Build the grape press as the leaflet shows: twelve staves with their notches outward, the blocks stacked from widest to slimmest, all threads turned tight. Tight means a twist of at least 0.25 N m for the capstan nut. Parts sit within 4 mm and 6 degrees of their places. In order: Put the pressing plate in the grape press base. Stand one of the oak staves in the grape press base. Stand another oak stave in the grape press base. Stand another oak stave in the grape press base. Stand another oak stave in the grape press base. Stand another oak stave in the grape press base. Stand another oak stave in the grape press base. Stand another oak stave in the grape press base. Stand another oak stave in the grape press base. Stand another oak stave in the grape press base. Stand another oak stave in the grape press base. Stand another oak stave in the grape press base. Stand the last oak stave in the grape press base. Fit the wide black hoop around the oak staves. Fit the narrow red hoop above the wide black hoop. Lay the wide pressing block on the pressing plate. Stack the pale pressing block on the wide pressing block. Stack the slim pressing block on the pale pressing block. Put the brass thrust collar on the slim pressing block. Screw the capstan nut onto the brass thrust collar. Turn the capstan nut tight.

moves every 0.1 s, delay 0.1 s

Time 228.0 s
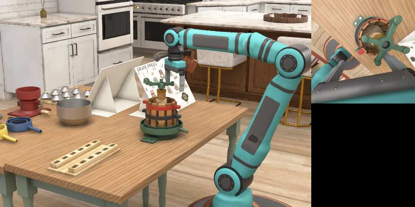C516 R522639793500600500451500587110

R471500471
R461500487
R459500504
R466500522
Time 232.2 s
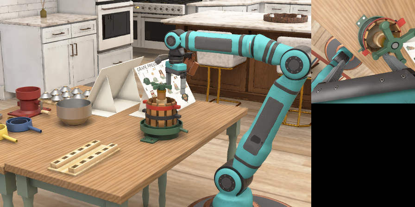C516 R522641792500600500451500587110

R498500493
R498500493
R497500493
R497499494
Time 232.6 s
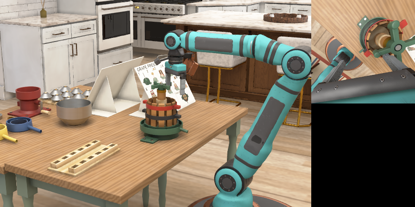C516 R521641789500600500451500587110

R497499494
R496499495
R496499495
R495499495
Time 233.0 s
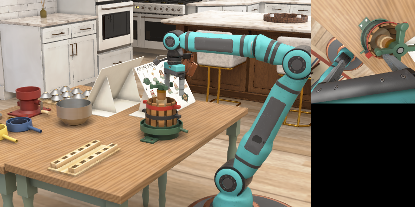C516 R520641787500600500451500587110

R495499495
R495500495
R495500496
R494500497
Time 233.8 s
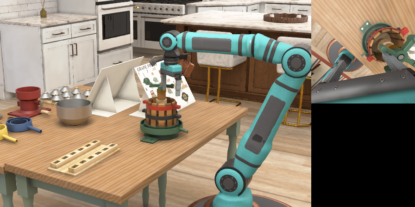C516 R515641785500600500451500587109

R493500499
R493500499
R493500499500499500500
R492499500
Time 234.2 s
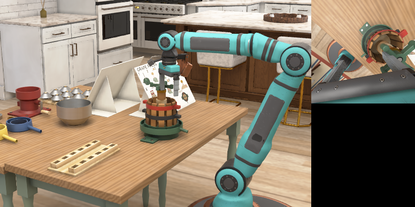C516 R513641785500600500452500588109

R491499500
R491499500
R500500499500499500500
R501500498
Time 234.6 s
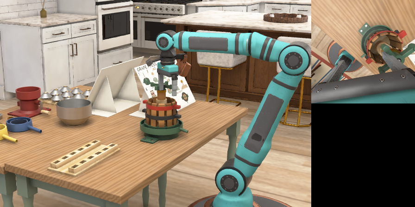C516 R512641785501600500453500588108

R501500498
hold
R499499499500498501500
hold
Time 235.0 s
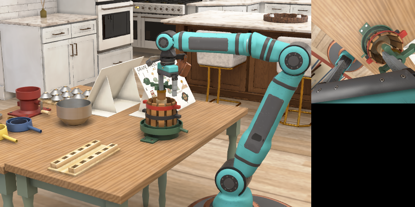C516 R512641785501600501453500588109

R499499499500498501500
R502497499
R505493500500498501500
R505482500
R505472500
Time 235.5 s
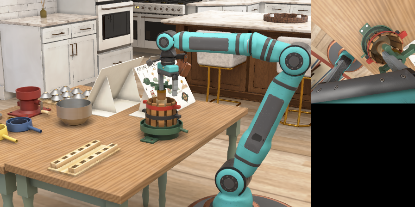C516 R513641784500600500452500588109

R506464499
R510461496
R523463490
R535468484
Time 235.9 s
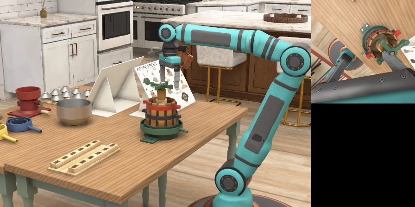C516 R515630784500600501451499587109

R545476480
R547482479
R541488481
R533491485
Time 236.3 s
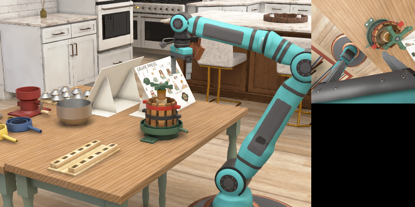C516 R531620777499600501451499587109

R523494490
R515496493
R508498497
hold
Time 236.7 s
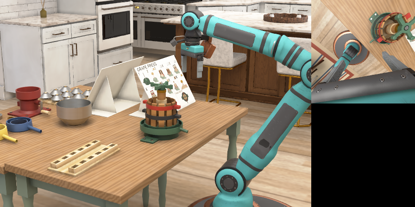C516 R539618774500600501451499587109

hold
hold
hold
hold
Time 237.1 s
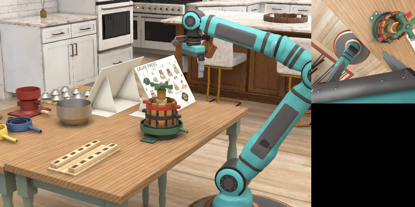C516 R539618774500600501451499587109

hold
R499500500
hold
hold
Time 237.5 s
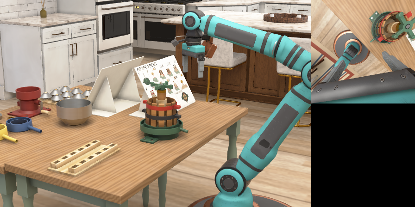C516 R539618774500600501451499587109

hold
hold
hold
hold
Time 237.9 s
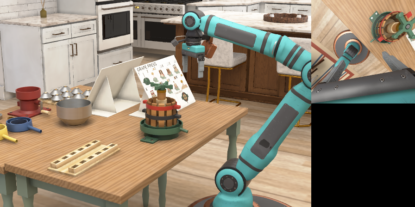C516 R539618774500600501451499587109

done
